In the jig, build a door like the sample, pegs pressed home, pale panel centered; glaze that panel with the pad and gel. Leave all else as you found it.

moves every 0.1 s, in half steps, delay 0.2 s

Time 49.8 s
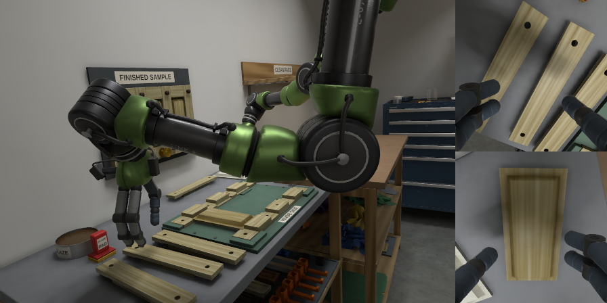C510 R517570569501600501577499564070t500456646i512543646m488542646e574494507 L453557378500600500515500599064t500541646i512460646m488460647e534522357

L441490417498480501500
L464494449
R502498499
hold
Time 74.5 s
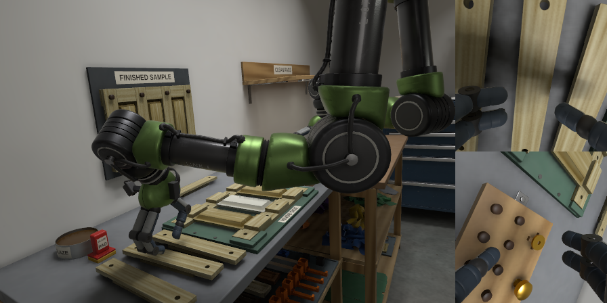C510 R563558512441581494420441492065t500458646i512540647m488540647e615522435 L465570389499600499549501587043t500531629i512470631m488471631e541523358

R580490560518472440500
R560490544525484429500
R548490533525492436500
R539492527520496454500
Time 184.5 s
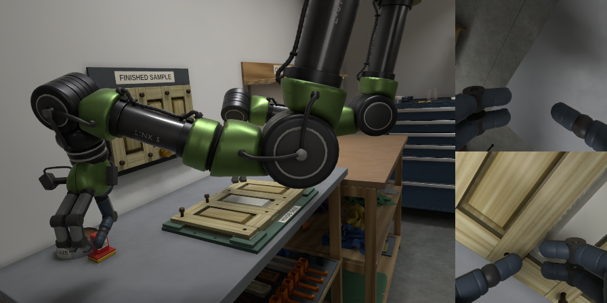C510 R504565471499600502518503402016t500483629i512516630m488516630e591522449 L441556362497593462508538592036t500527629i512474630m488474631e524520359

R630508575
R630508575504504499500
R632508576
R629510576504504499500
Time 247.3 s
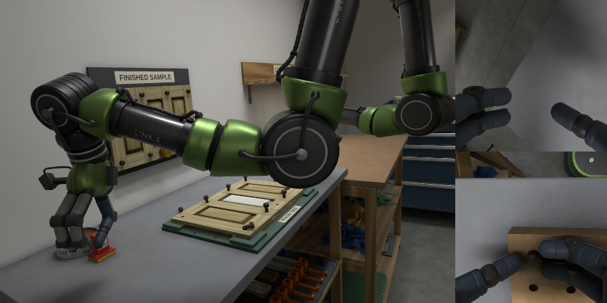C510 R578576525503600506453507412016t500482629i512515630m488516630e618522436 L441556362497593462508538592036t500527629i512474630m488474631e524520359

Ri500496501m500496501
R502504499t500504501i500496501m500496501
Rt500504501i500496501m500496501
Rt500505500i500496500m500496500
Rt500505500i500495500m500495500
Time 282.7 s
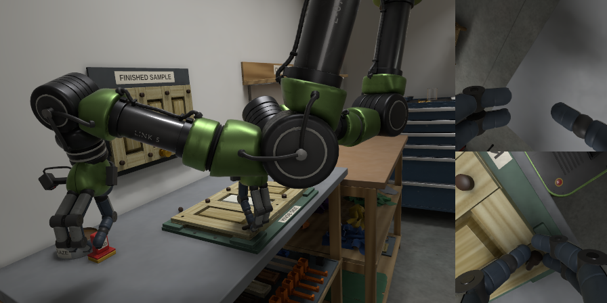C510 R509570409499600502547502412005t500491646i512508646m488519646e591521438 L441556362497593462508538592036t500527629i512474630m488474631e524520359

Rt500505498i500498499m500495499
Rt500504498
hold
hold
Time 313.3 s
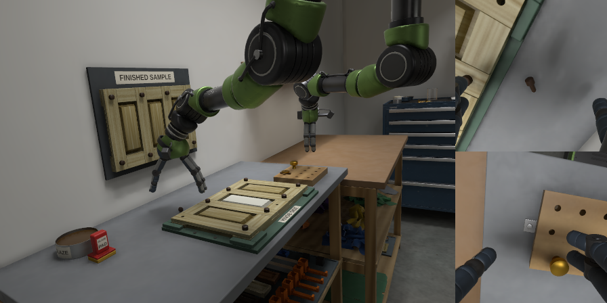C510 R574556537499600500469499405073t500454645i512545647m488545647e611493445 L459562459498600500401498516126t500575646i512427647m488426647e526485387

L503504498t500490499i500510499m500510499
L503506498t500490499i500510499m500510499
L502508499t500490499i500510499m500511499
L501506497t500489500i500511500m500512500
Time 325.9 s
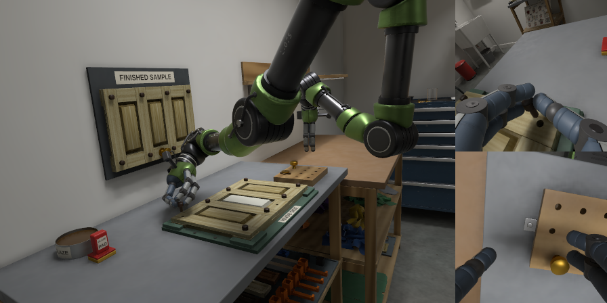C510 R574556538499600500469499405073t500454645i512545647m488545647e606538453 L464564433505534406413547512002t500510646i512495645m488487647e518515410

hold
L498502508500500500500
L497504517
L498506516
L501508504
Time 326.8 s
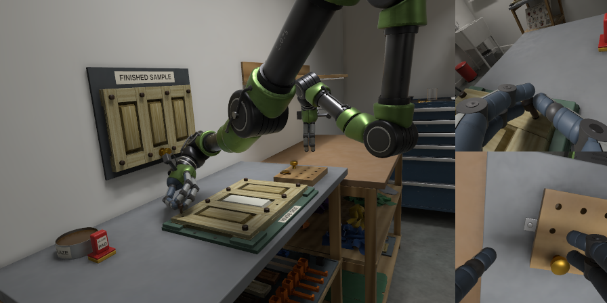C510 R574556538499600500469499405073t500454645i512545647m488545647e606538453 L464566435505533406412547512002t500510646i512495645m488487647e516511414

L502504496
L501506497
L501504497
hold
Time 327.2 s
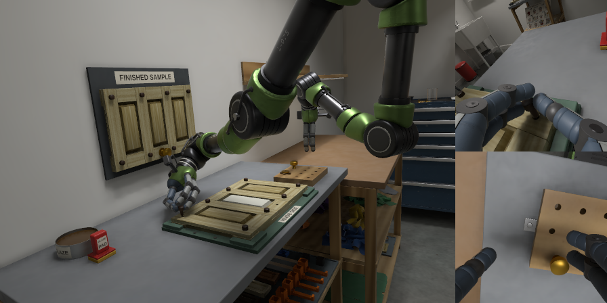C510 R574556538499600500469499405073t500454645i512545647m488545647e606538453 L464567435505533406412547512002t500510646i512495645m488487647e516511414

hold
L501500497
hold
L501502497
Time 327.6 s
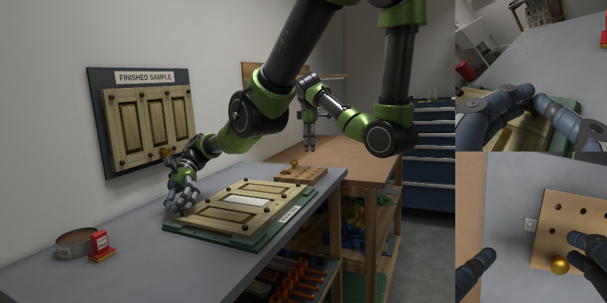C510 R574556538499600500469499405073t500454645i512545647m488545647e606538453 L464567435505533406412547512002t500510646i512495645m488487647e516511414

hold
L501502497
hold
hold
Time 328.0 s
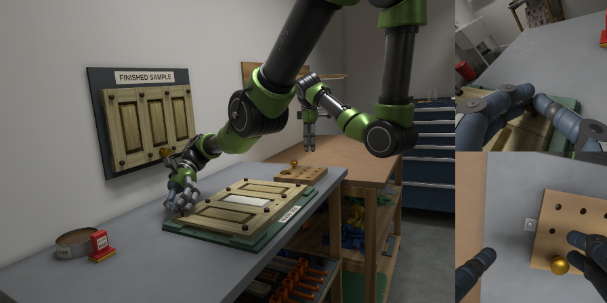C510 R574556538499600500469499405073t500454645i512545647m488545647e606538453 L464568435505533406413547512002t500510646i512495645m488487647e516511414

hold
Lt500498499m500504499
Lt500501500m500501500
Lt500502500i500498500m500498500
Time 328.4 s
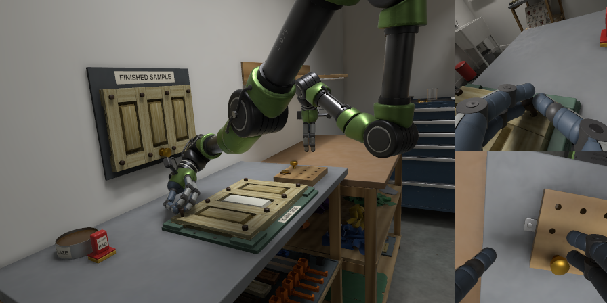C510 R574556538499600500469499405073t500454645i512545647m488545647e606538453 L464568435505533406412547512002t500510646i512495645m488487647e516511414

Lt500503500i500497500m500497500
Lt500504500i500495500m500496500
Lt500508500i500490501m500493500
Lt500509500i500488502
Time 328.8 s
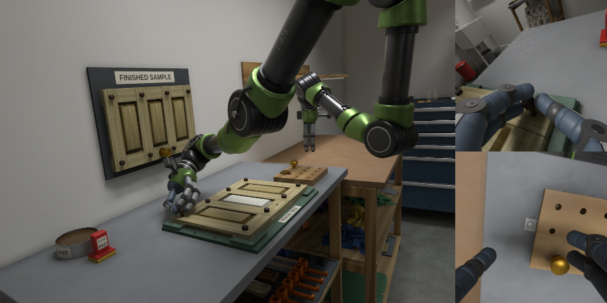C510 R574556538499600500469499405073t500454645i512545647m488545647e606538453 L464568435505533406412547512007t500513646i512493645m488485647e516511414

Li500490502m500497500
Lt500503500i500493501
hold
hold
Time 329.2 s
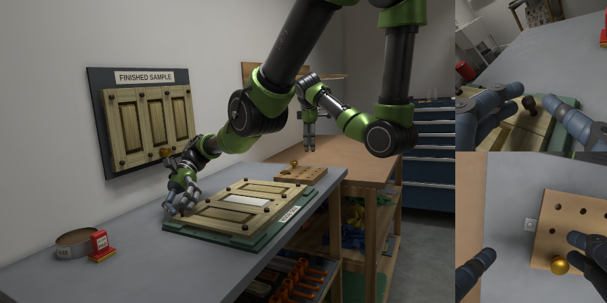C510 R574556538499600500469499405073t500454645i512545647m488545647e606538453 L464568435505533406412547512024t500522646i512482647m488479647e516511414

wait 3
L501498502
L502494506
L500488514503500501500
L500482519507502500500
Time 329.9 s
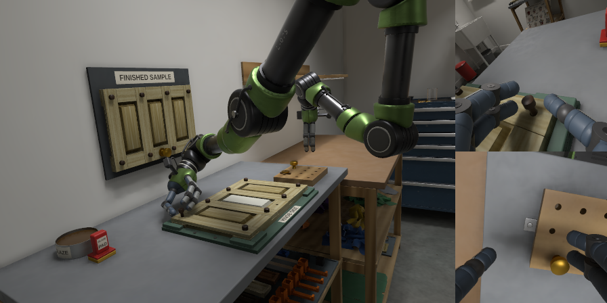C510 R574556538499600500469499405073t500454645i512545647m488545647e606538453 L464568435505533406412547512026t500522646i512479647m488479647e516510415

L500472522516502502500
L500464519524504503500
L502466513522504505500
L502476506514502503500
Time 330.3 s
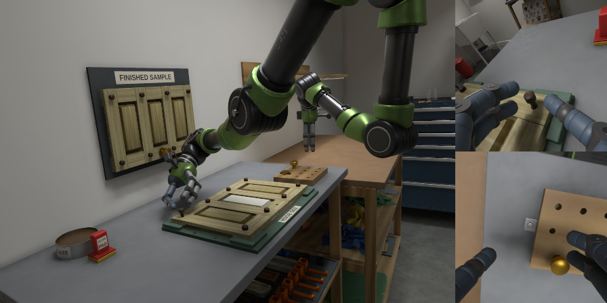C510 R574556538499600499469499405073t500454645i512545647m488545647e606538453 L463565439504538408412546515026t500522646i512479647m488479647e516510415

hold
hold
L501500497
hold
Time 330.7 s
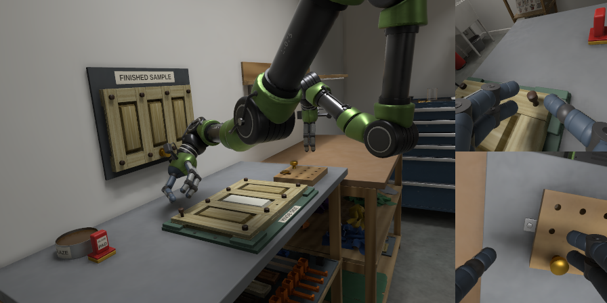C510 R574556538499600500469499405073t500454645i512545647m488545647e606538453 L464561441502546411412543520026t500522646i512479647m488479647e519514412

L504498492508498502500t500508500i500492500m500492500
L510496486525492505500t500516500i500484500m500484500
L519496478544484509500t500523500i500477500m500477500
L526494471564478510500m500482499
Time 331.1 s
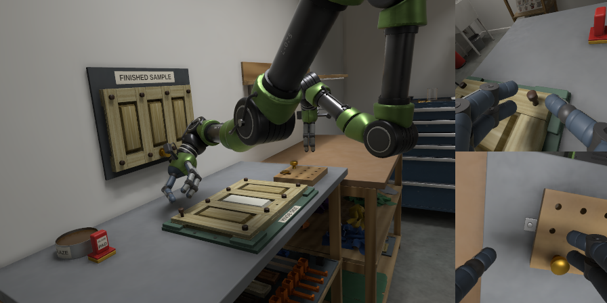C510 R574556538499600499469499405073t500454645i512545647m488545647e606538453 L464562440503550414411541521039t500529646i512473647m488473647e520516409

L531494463578476513500
L535494458588476514500
L536494457591480514500
L537494459591484512500
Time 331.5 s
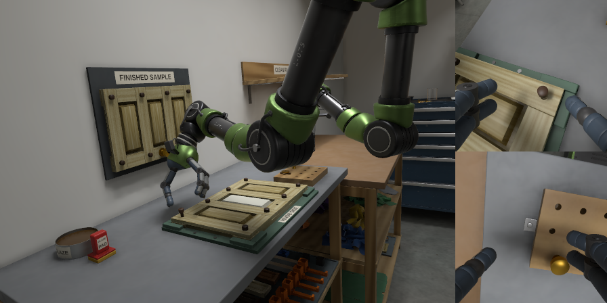C510 R574556538499600499469499405073t500454645i512545647m488545647e606538453 L468562436508578438406527523072t500546646i512456647m488456647e524526397

L534496464581490511500
L527504472563494509500
L518514483540496507500
L508522495
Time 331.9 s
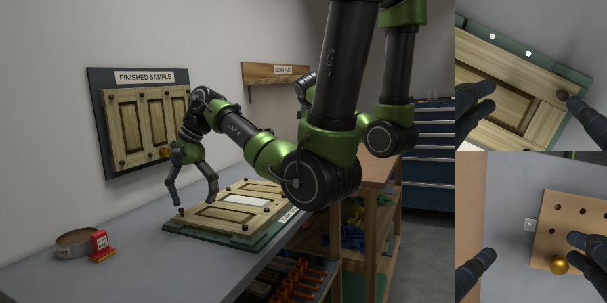C510 R574556537499600500469499405073t500454645i512545647m488545647e606538453 L474562431504599487403507523074t500546646i512455647m488455646e536536373

L504528499
L506530501
L508536497
L510540493t500496500
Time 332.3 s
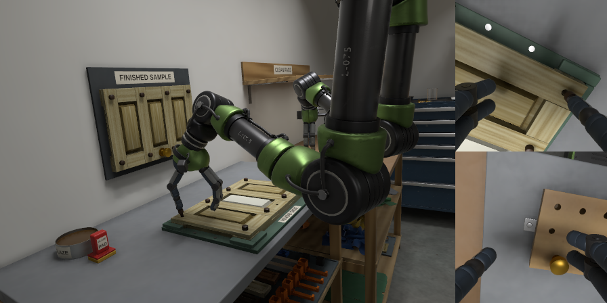C510 R574556538499600500469499405073t500454645i512545647m488545647e606538453 L476566430501600500403501522077t500549646i512455647m488455646e543538363

L509536492t500496500
L506532491
Lt500496501
Lt500495501
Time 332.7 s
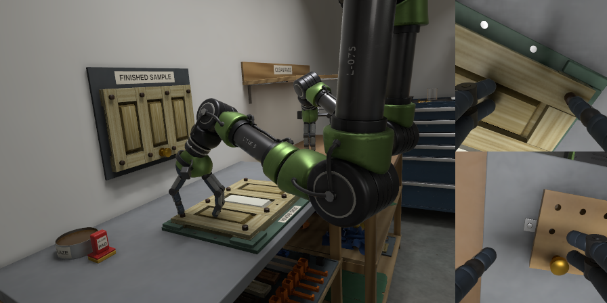C510 R574556537499600500469499405073t500454645i512545647m488545647e606538453 L477569430499600501403499522076t500548645i512455647m488455646e545538361

hold
Lt500495502
Rt500498500i500501500m500501500 Lt500494502
Rt500492502i500508502m500508502
Rt500482502i500518502m500518502 Lt500494502
Rt500479501i500524500m500523500
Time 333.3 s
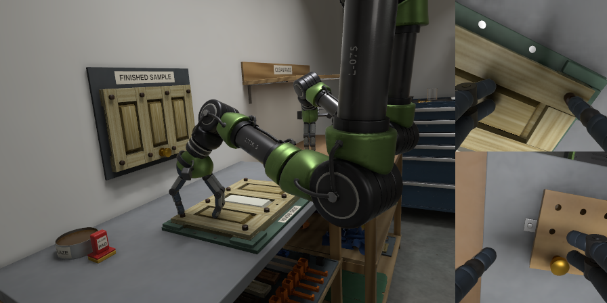C510 R574556538499600500469499405074t500454645i512545647m488545647e606538453 L476569430498600501403498522075t500548645i512455647m488455646e545538360

Rt500481499i500520498m500520498 Lt500494502
Rt500487498i500513498m500513498 Lt500493502
hold
hold
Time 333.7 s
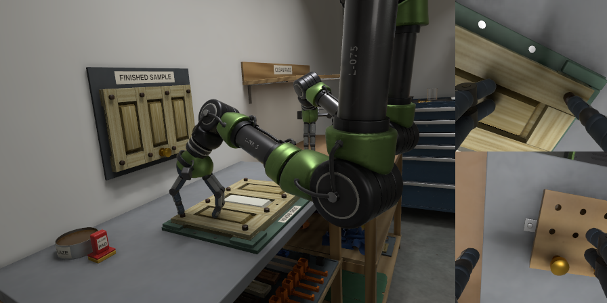C510 R574556538499600500469499405123t500430647i512570647m488570647e606538453 L476569430498600501403497522075t500547645i512455647m488455646e545538360

Lt500493501
R498498497t500504500i500495500m500496500 L506520494
R494492494500498500500t500512500i500488500m500488500 L502498496
R486488490500494500500t500512500i500488500 L498474494t500493501
R476490482500486500500t500511500i500489500m500489500 L487452463496488491500
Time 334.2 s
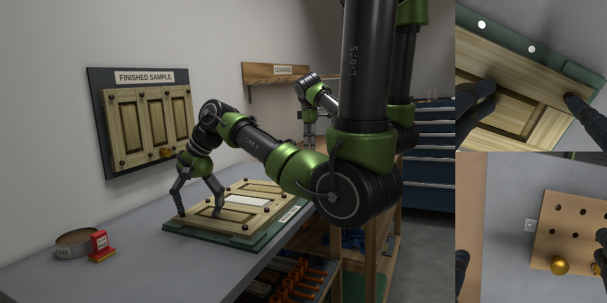C510 R574556537499600500469499405126t500428646i512571647m488571647e606538453 L476569430498600501403497522075t500547646i512455647m488455646e545538360

R467498471500478500500t500511500i500489500m500489500 L477440424498476494500t500493500
R459510463500472500500t500511500i500489500m500489500 L469452387501464497500t500502499
R450516456500468500500t500511500i500489500m500489500 L464472366500458500500t500505499
R446522454500466500500t500511498i500489498m500489499 L462486355498456501500
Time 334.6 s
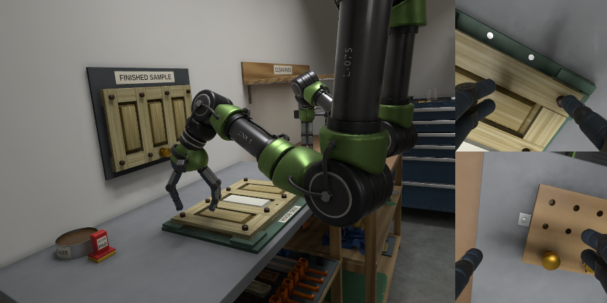C510 R570555535500600499475499403100t500441646i512558647m488559647e606538453 L474563425502600500401502517068t500541647i512455647m488455646e544538361

R443524454500466500500t500511494i500489494m500489495 L459490354498454501500
R442526455500464500500t500512489i500488489m500488490 L459490354498454501500t500502500
R441526455500464500500t500513486i500487486m500487485 L459492354497454502500
R445524457501464502500t500512489i500489489m500489488 L459492354497454502500
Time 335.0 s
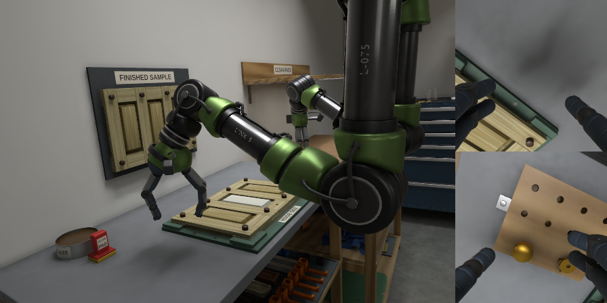C510 R561558528500600500495500400071t500455644i512543645m488544646e609538449 L468559401502600501400502491073t500545646i512455647m488455646e548538356

R448524458501468502500t500511494i500490494m500490493 L459492354497454502500
R456524462501472502500t500510498i500490498m500490498 L460490356497454502500
R463524469500476500500t500504498i500497499m500496499 L462490362497458502500
R475522480500484500500t500511494i500491497m500491497 L467492385497464502500
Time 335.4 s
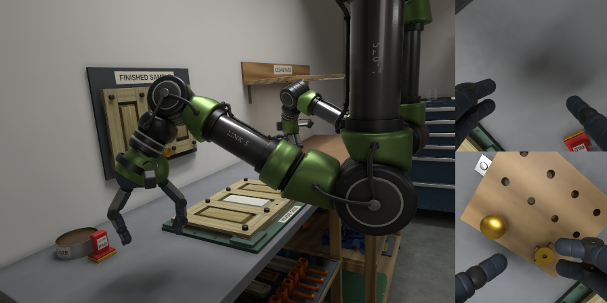C510 R550563519500600500518500402039t500472630i512527631m488528631e612538446 L460557373501600501408501461074t500546646i512455647m488455646e549538356

R484520487498490501500t500503498i500498499m500498499 L476494413497472502500
R494514494t500509497i500493498m500493498 L488498448
Rt500497503i500501501m500501501
Ri500501502
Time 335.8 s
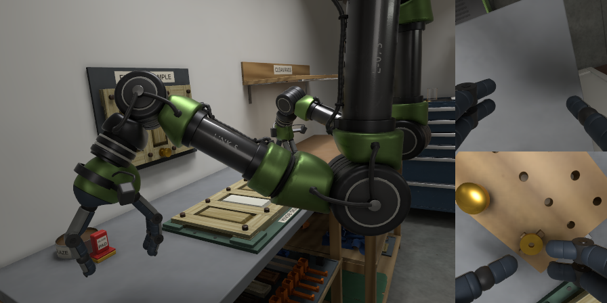C510 R545567516501600500528500404023t500480627i512521629m488521629e612538446 L454556354500600501418500442074t500546646i512455647m488455646e546538356

Rm500502502 L500498500
hold
hold
hold
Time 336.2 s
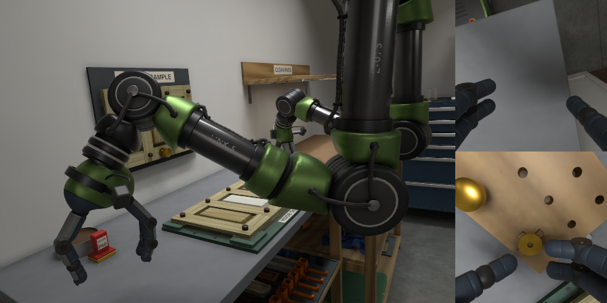C510 R545568516500600500528500404026t500478629i512521631m488521630e612538446 L454556353500600500419500441074t500546646i512455647m488455646e546538356

hold
hold
L501500502
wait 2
L502498499
hold
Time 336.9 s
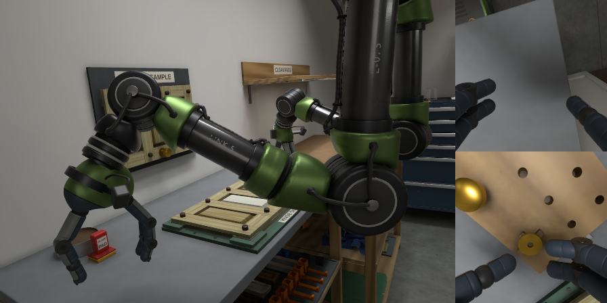C510 R545568516500600500528500404027t500477629i512521631m488521631e612538446 L454556353500600500419499442074t500546646i512455647m488455646e545538357

R503508501
R503522501503498501500
R504532499
R504532499
R503524501
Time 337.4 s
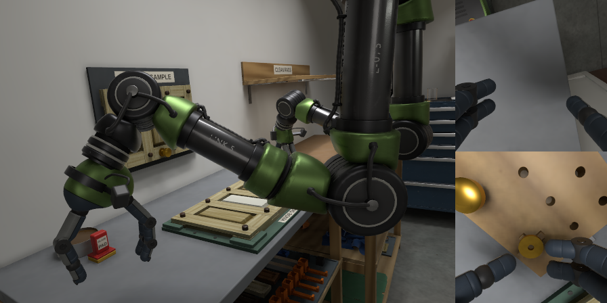C510 R545570516500600500529500404027t500477629i512521631m488521631e613538445 L454556353500600500419499442074t500546646i512455647m488455646e545538356

hold
hold
hold
hold
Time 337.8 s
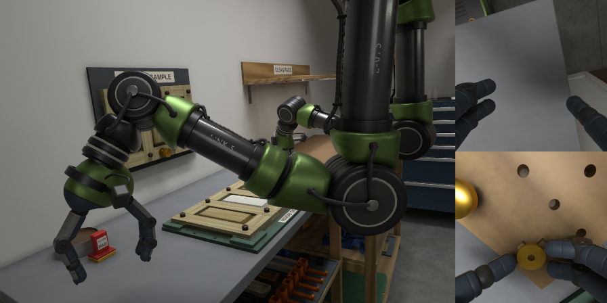C510 R545574516500600501529501404027t500477629i512521631m488521631e614538444 L454556353500600500419499442074t500546646i512455647m488455646e545538356

Rt500505500i500495500m500495500
hold
Rt500505500i500495500m500495500
Rt500505500i500495500m500495500
Rt500502501i500495500m500495500
Rt500501499i500499499m500499499
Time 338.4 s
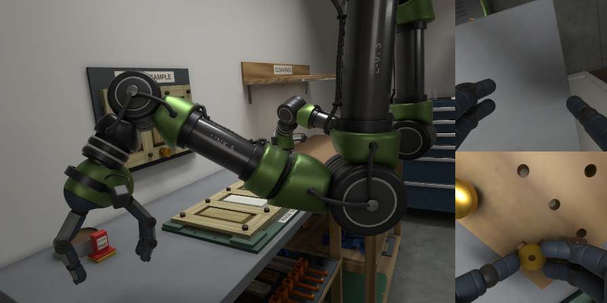C510 R545574516500600501529501404018t500482629i512517631m488517631e614538444 L454556353500600500419499442074t500546646i512455647m488455646e545538356

Rt500503498i500497498m500498498
Rt500506496i500496497m500496497
R502494499i500495497
R502484499t500507497i500494497m500495498
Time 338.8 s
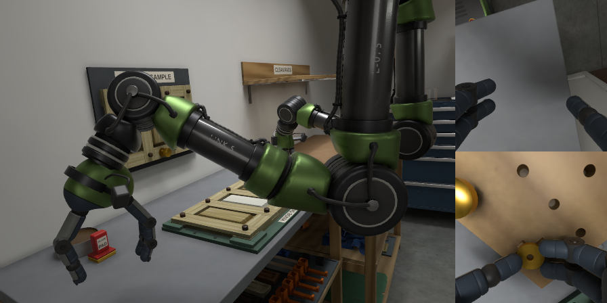C510 R545573516500600501529501404015t500483629i512516631m488515631e614538444 L454556353500600500419500442074t500546646i512455647m488455646e545538356

R498468487
R492452467
R482450433500498500500
R471466394498496501500
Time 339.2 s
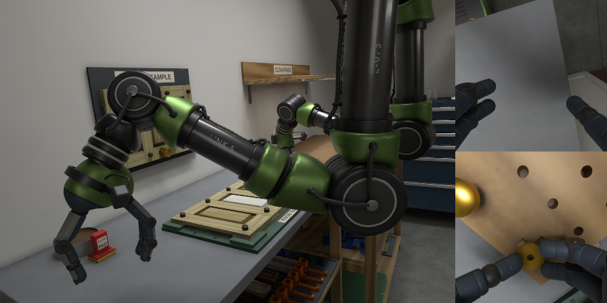C510 R545571516500600501529501404015t500484629i512516631m488516631e614538444 L454556353500600500419499442074t500546646i512455647m488455646e545538357

R465484363
R462498348497496499500
R460500344499496498500
R458502346497494499500
